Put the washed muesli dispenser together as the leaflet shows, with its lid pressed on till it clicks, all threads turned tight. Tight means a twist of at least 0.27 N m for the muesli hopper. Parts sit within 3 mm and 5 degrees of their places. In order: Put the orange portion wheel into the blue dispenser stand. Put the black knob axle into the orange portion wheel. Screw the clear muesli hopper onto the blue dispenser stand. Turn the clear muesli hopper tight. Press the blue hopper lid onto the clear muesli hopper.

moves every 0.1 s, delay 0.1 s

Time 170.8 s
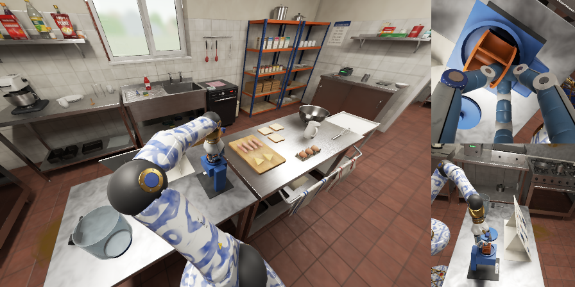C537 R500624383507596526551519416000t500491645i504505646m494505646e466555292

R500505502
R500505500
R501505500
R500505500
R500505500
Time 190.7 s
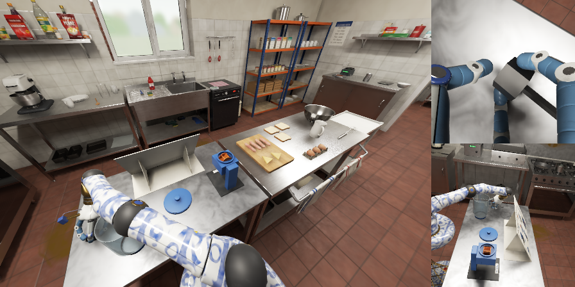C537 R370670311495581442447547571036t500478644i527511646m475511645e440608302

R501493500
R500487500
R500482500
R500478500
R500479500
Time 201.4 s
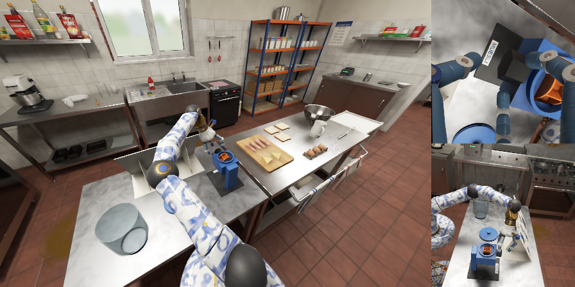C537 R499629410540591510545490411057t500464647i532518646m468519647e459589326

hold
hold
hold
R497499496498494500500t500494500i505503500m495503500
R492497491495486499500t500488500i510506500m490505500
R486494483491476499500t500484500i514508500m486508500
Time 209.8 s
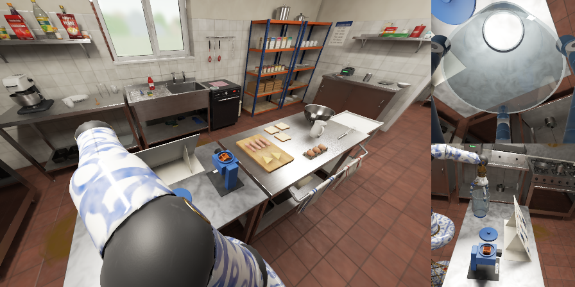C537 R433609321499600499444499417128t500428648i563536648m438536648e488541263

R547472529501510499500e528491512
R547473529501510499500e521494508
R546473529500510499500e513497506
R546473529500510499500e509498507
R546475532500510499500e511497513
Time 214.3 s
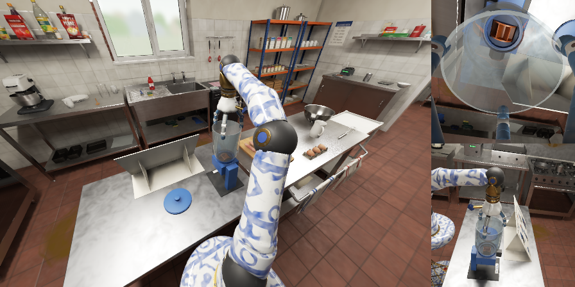C537 R513587393500600499403500478128t500428648i563536648m438536648e535549319

R499502500500550500500
R499502500500552500500
R499501500500552500500
R499501500500551500500
R500502500500551500500
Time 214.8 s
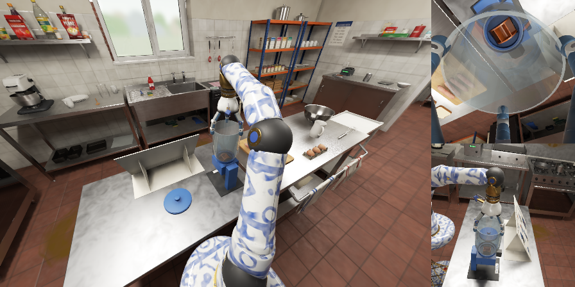C537 R513587393500600499423500563128t500428648i562536648m437536648e530547317

R500501500500551500500
R499501500500552500500
R499502500500552500500i461480500m539481500
R499502500500551500500
R500501501500551500500
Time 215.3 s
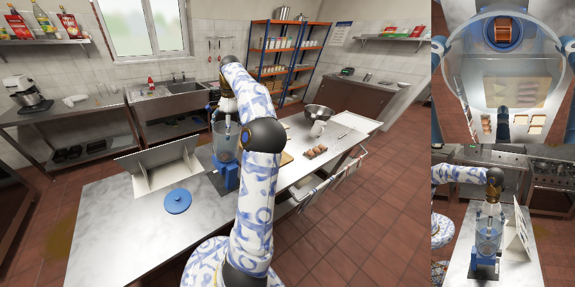C537 R513587393500600499521501598128t500429648i562536648m437536648e526546316

R500501501501551500500
R500502500501552500500
R500502500500552501500
R500501501500551500500
R500501500501551500500
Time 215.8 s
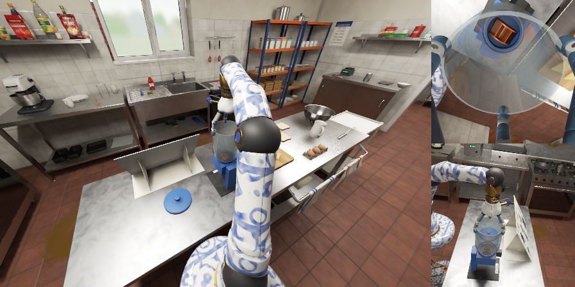C537 R513587393499600499589501545128t500429648i562536648m438537648e523545315

R500501500501552500500
R500502500500551500500
R500501500501551500500
R500501500501552500500
R500502500500551500500
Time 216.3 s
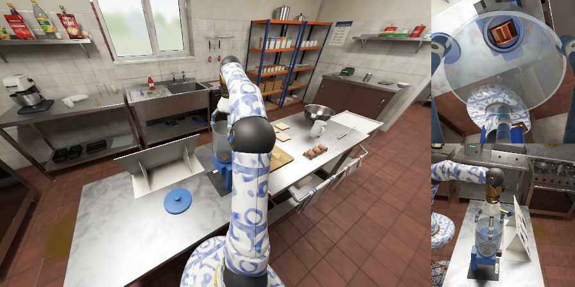C537 R513587393500600499587500450128t500429648i562536648m438537648e520545314

R500501500500535500500
R500501500501514500500
hold
hold
R500500500500500500500t500516502i474488503m526487503
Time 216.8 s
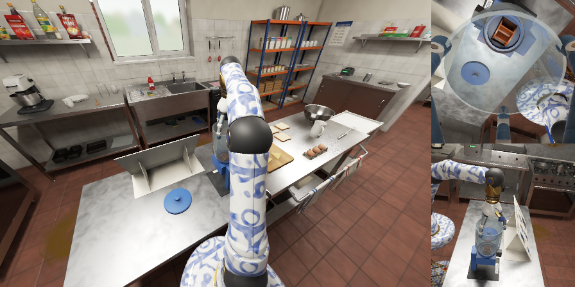C537 R513588393500600500550500413128t500429648i563536648m438536648e518545314

R500501500t500504501i494497502m506497502
Rt500499500i501500500m499500500
R500501500500496500500t500499500i501500500m499501500
R500501500500477499500t500499500i501501500m499501500
R500500500501456499500t500498501i501501501m499501501
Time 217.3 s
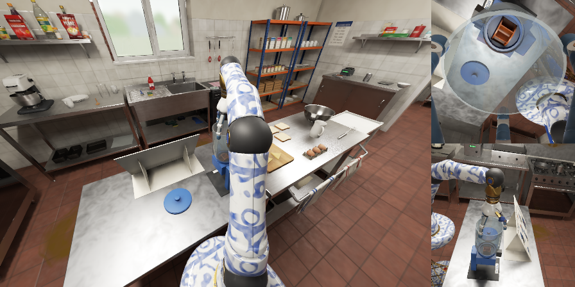C537 R513588393500600499555500417133t500426648i565537648m435538648e519545314

R500500500501447500500t500496500i502501501m498502501
R501500500500447500500t500497500m499501501
R500500500500447499500t500497500
R500499500500447499500t500497499i501501499m499500499
R500499499500447500500
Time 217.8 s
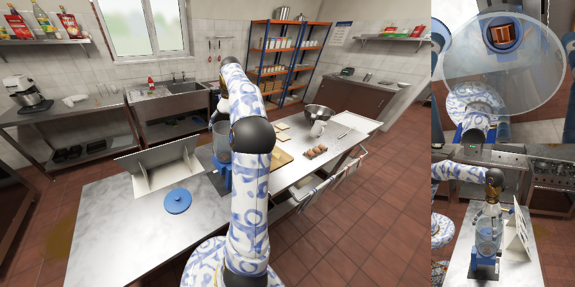C537 R513588393500600500600500491140t500422648i567539649m433539649e520545313

R500500500500447500500
R500500500500447499500i502501499m498501499e508501502
R501500500500448499500
R501500501500447500500
R500500500499446500500
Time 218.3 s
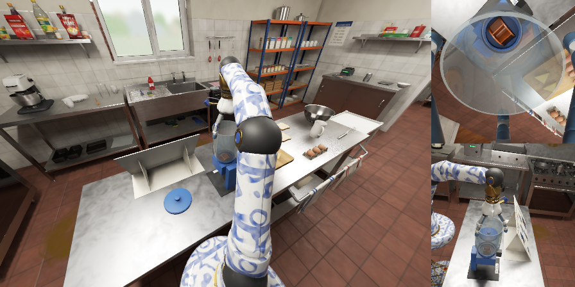C537 R513588393500600501552500586142t500420647i569540647m431540647e524545314

R500500500500447499500
R500500500500447499500
R500499500500447499500
R500500500500447500500
R500500500499447500500
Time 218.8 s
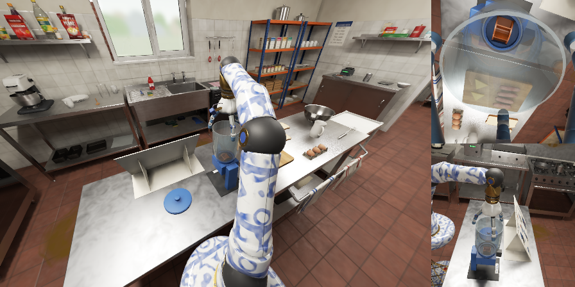C537 R513588393500600500454499589142t500420647i569540647m431540647e527545315

R500500500500451499500e508503504
R500500500500469499500
hold
R500500500500499500500
hold
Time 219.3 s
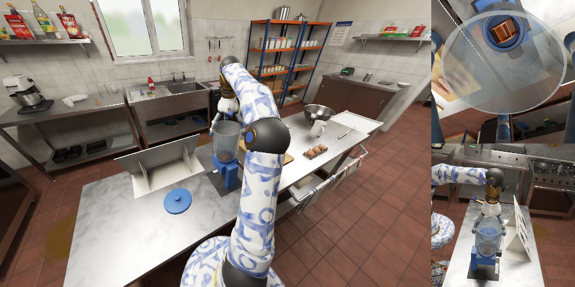C537 R513587393500600500413500548142t500420647i569540647m431540647e529546316

R500500500t500502499i498499499m501499499
Rt500508499i494496499m506496499
R500501500t500511500i490495500m509494500
R500501500t500503501i496498501m504498501
Rt500511503i484491504m514492504
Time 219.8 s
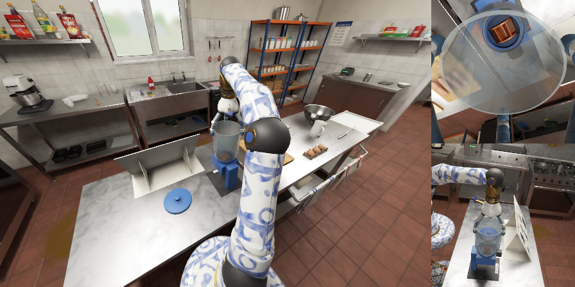C537 R513588393500600500413500549131t500426646i564537646m436537647e529546316

R500501500t500522504i469482504m530483504
R500503500500503500500t500530502i461477501m538478501
R500503500500521500500
R500503500500539501500m538479500
R500503501500547501500i461477500
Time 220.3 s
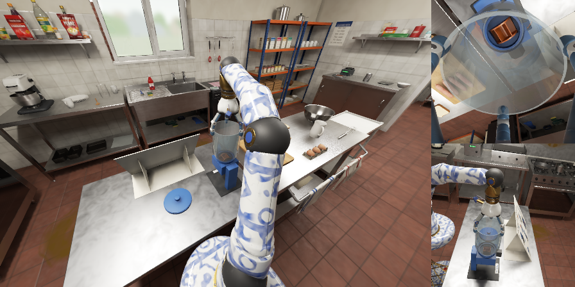C537 R513588393500600500425500566128t500429648i563536647m438536648e528546315

R500503501500549501500
R500502501500550501500
R500502501500549501500
R500503501501548501500
R500503501501548501500
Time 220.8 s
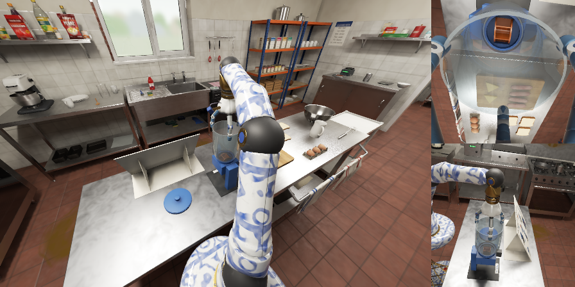C537 R513588393500600500499500600128t500429648i563536647m438536648e525545315

R500502501501549501500
R500502501501549501500
R500502501501549501500
R500503501501549501500
R500503501501549501500
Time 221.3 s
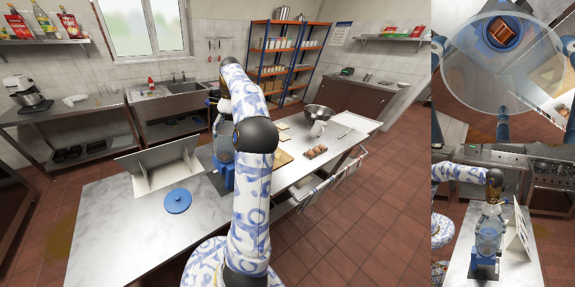C537 R513588393500600499579500561128t500429648i563536647m438536648e522545315

R500502501501547501500
R500502501501538500500
R500503501501528500500
R501503501502525500500
R500503501502524500500
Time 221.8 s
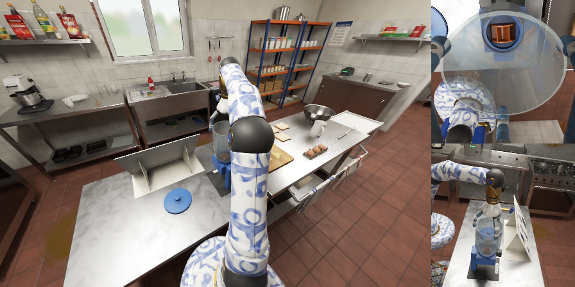C537 R513588393500600499599500484128t500429648i563536647m438536648e519545314

R500502501501524500500
R500502501501524500500
R500503501502523500500
R501503501502524500500
R501503501501524500500
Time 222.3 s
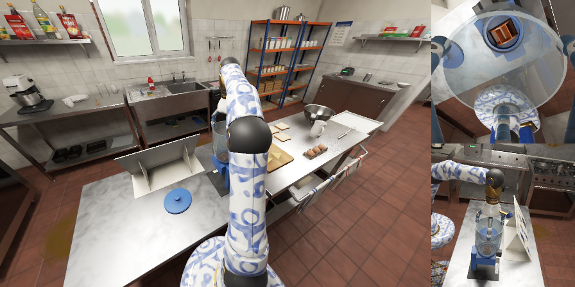C537 R513588393500600499585500447128t500429648i563536647m438536648e518545314

R500502501501524500500t500527502i460479501
R501503501501525500500
R500500500500500500500i458480500m536476500
hold
hold
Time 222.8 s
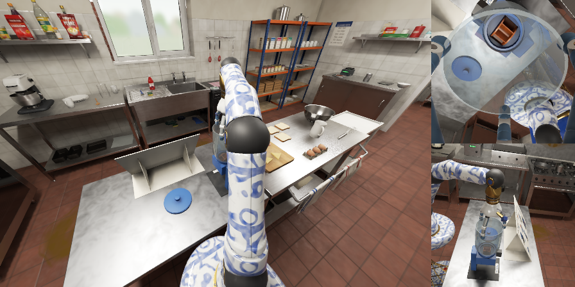C537 R513588393500600498566499425128t500428648i563536647m438536648e517545315

Ri462477500m539479500
hold
Rt500526502i463478501m537481501
Rt500512502i482490503m518491503
R500499500t500499500i500501500m499500500
Ri500501500m499500500
Rt500499500i501501500m499500500
R500496499t500498500i501500500m499500500
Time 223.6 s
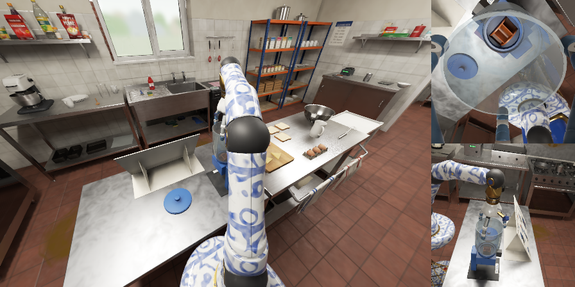C537 R513588393500600499568499427132t500426647i564538647m435536647e517545314

R500491499502500500500t500497500i502501501m498501501
R500485499t500497500i503501501m497501501
R500480499t500497500m499501500
R500485501i501500500
R500494501t500498499i500500499m500501499
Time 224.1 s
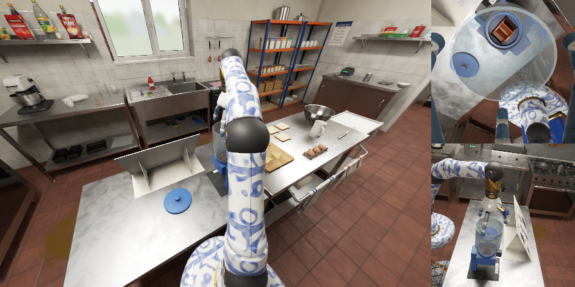C537 R513581392500600501568501427140t500422647i568540648m433538648e517545315

Ri501500499m499502499
hold
Rt500501500
R496499497500499500500t500507500i496497499m504498499
R489497493500498500500t500512500i491494500m509495500
R477494487500496500500t500511500i491494500m510494500
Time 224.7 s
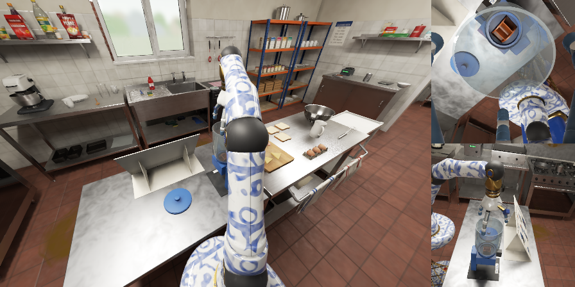C537 R511580392500600500569501427134t500425647i566538647m435538647e516545314

R465491480500493500500t500508500i490495500m510494500
R457490475500492500500t500505500i490495500m510494500
R452490472500491500500t500504500i491495500m510494500
R451493472499491500500t500505500i491494500m510494500
R452499472499491500500t500507500i491494500m510494500
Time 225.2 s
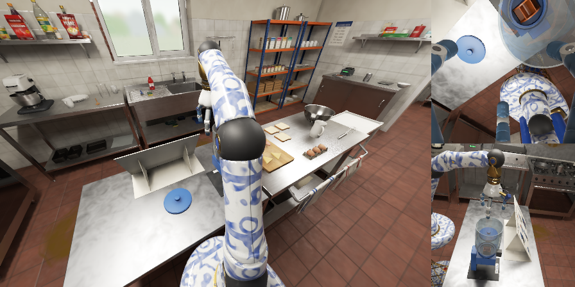C537 R493576381500600501577500436105t500437647i552530647m449529647e512541306

R459512476500490501500t500508500i490494500m510494500
R466526480500490501500t500509500i490495500m510494500
R474539485499491501500t500508500i490494500m510494500
R480549489500491501500t500508500i490495500m505498500
R483554491500491500500t500509500i495497500m505497500
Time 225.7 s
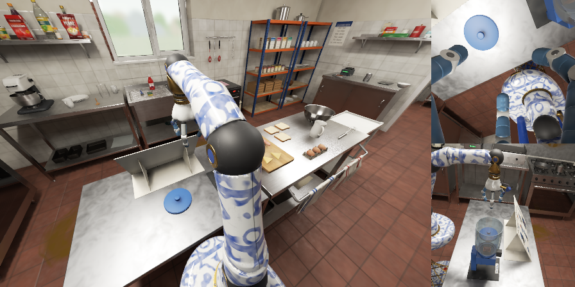C537 R472586368500600500587500451075t500449647i538522647m464521647e509538297

R484555491500490500500t500512500i496498500
R483556491500490501500t500501499i497498499m503498499
R484555491500491501500t500507498i488493496m512493496
R484556491501491501500t500504500i499500500m501500500
R484556491501490501500t500506500i496498499m505498499e494505513
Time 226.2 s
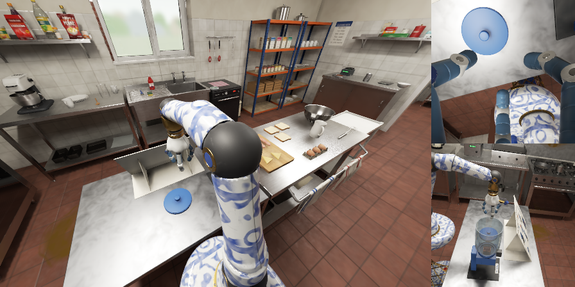C537 R462617363500600500595499468056t500459646i529516646m471516646e507539297

R483556491500490500500t500502501i505503502m495503502
R484557491500491500500i504502501m496502501
R484553492501491501500
R485549492501492501500
R489539494501494501500
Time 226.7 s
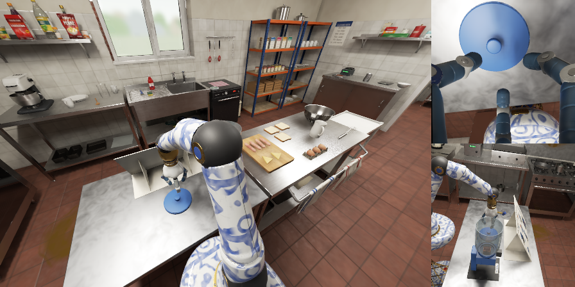C537 R453648357501600500599499486054t500464647i530518647m470517647e501543306

R492527496500495501500
R496515498
R498505499
hold
hold
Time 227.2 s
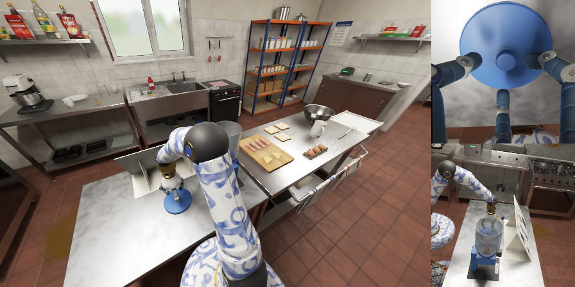C537 R449661355500600500600500493055t500464647i531518647m469518647e496547312

R501500500t500501500i499500500m501500500
R502503500t500505500i496497500m504498500
R502507500t500505500
R502512500t500505500i496497500m504497500
R502515500t500506499i492496498m508495498
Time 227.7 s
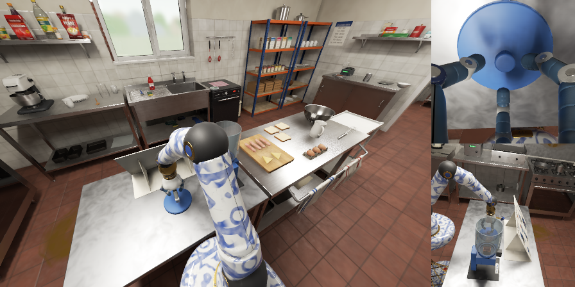C537 R450664355500600500600500493046t500469647i527515647m473516647e495548313

R502515500t500502500i498499500m502499500
R502514500
R501511500
R500506500t500499500
R500503499
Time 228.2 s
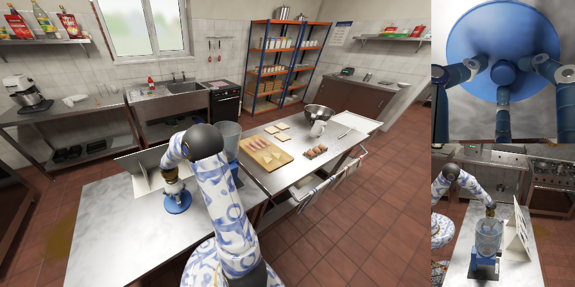C537 R451671355500600500600500493041t500471647i525514647m475514646e493550316

hold
R500500500
hold
Rt500503500i498499500m502499500
Rt500508500i493496500m507496500
Rt500512500i490494500m510494500
Rt500509500i492496500m507496500
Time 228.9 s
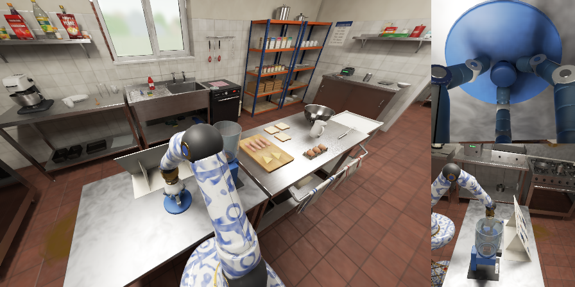C537 R451671355500600500600500493029t500478647i520511647m481511647e493550316

Rt500506497i492495496m508496496
Rt500512493i483489489m515491490
Rt500516490i478486485m520488486
R500497500t500516492i480487487m518489489e504499501
R500493500i481488488m517491490
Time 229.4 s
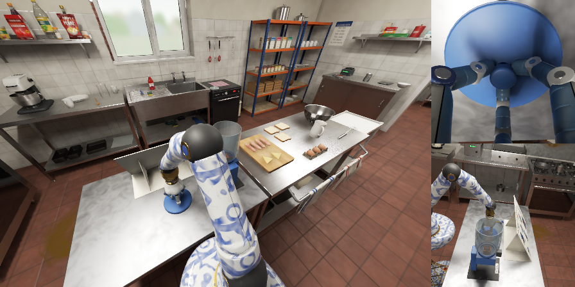C537 R451671355500600500600500493022t500480645i517510645m484509644e494550316

R500486500
R500481500
R500478500t500516492i480487487m518490490
R500479500t500519490i477485484m521488487
R500487500t500521489i474484482m524487485
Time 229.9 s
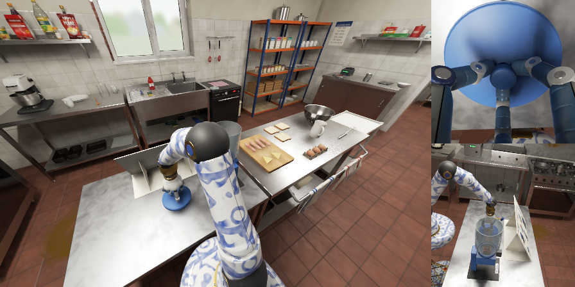C537 R451661355500600500600500493022t500480645i517510645m484509644e497547312

Rt500522488i473483481m525486484
hold
hold
R503490501500501500500
R506479503500503500500
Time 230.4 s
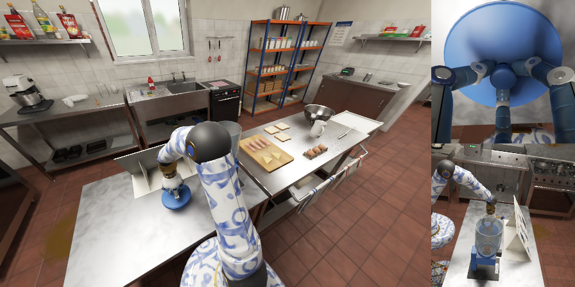C537 R451660355500600500600500493021t500481645i517510645m485509644e497546311

R511464506500506500500
R514452508500508500500
R516444509500509500500
R517440510500510499500i474482481
R517439510500510499500
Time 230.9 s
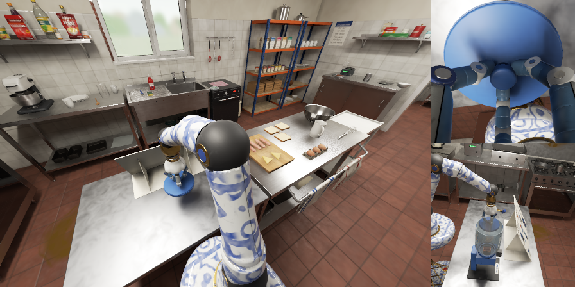C537 R458636359499600501598501479021t500481645i517510645m485509644e504541302

R518439510499510500500
R518438510499510500500
R518438510500510499500
R517439510500511499500
R518439511499511499500
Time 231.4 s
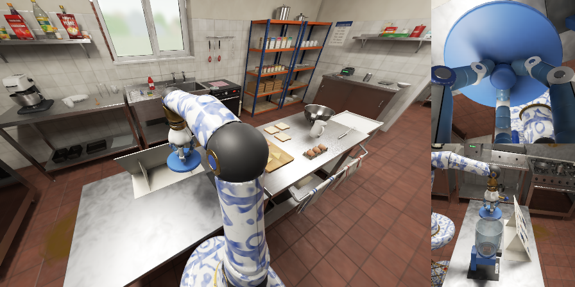C537 R467602365499600501592501461021t500481645i517510645m485509644e509538294

R519442511499510499500
R522446513500510500500
R529458517500510500500
R538472523499511499500
R546487529499510499500
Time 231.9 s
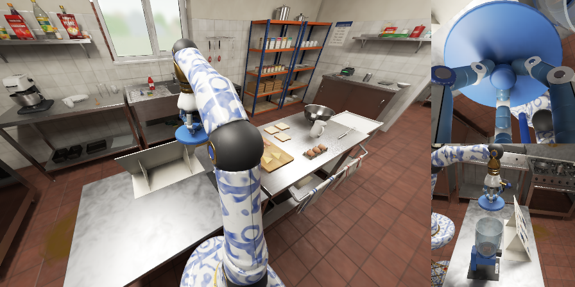C537 R480574373499600501582501443021t500481645i517510645m485509644e509539300

R552496532500510499500e513510526
R554500532500510499500
R551503530500509500500t500522488i474481481m523486485
R539509524501507500500
R527513516501505499500
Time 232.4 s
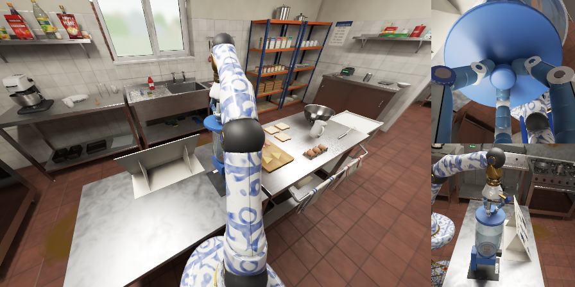C537 R507573389499600500571501429021t500481645i517509645m485509644e515546315

R514513508500503499500
R505511503
R501506500
hold
hold
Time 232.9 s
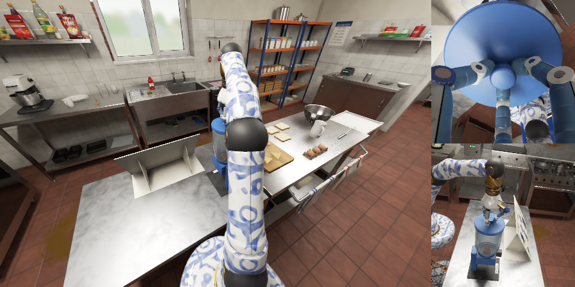C537 R513578392500600500568500427021t500481645i517509645m485509644e517546317

hold
R499501500
R500503500
R500505500
R500505500
R500505500
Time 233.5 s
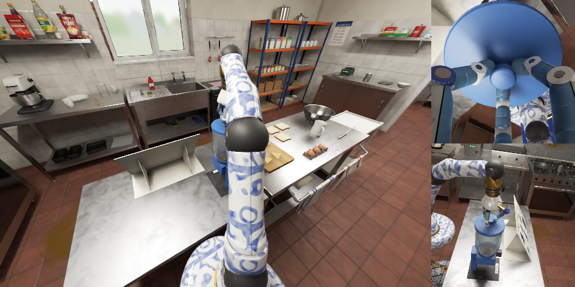C537 R513580392500600500568500427021t500481645i517509645m485509644e517546316

R500505500
R500505500
R500504500
R500505500
R500506500
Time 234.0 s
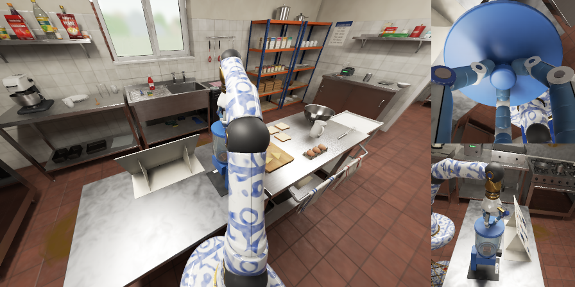C537 R513583393500600501568500427021t500481645i517509645m485509645e517545315

R500508500
R500510501
R500512501i473485481m525485482
R501514501
R500500501499500500500
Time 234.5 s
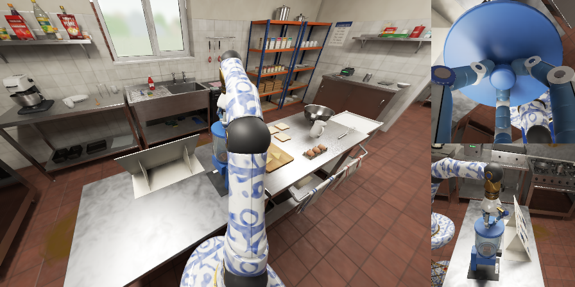C537 R513583393500600502568501427021t500481645i517509644m485509644e517545314

hold
hold
hold
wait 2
R501498500
R501496500
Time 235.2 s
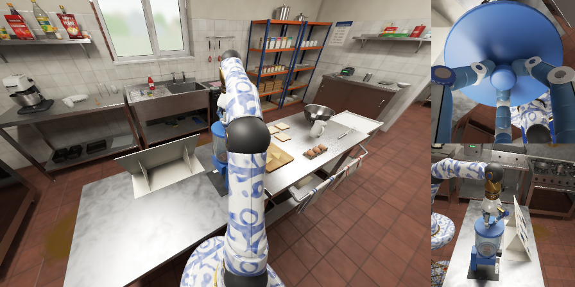C537 R513583392500600501568501427021t500481645i516510644m485509644e517545314

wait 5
Rt500511495i486491492m514492492
R501497500t500501500i499500500m501500500
Rt500499500i501500500m499500500
R500496500t500499500i501500500m499500500
R500490499503500500500t500499499i501500499m499500499
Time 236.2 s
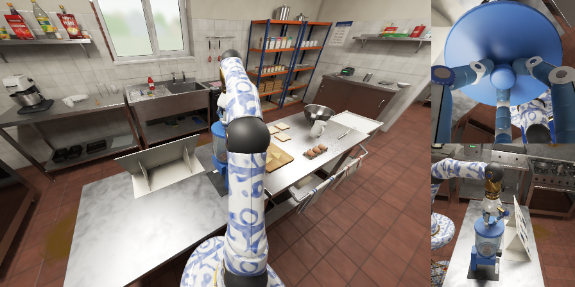C537 R513583392500600501568501427025t500479646i518511646m483510645e518545314

R501482497507500500500t500499499i501501499m499501499
R502477486510500501500t500491500i508504500m492505500
R502475475512500501500t500485501i513507501m486508501
R503477463512500501500
R504481456512500501500t500493501i507504501m492504501
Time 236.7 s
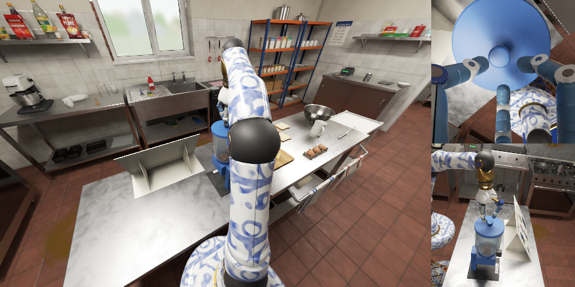C537 R513573387499599515568512428043t500470645i525514645m475515645e518539301

R505484453511500501500t500497501
R504486454510500501500
R503488464508500501500
R502491475505500501500i501501500
R501496489
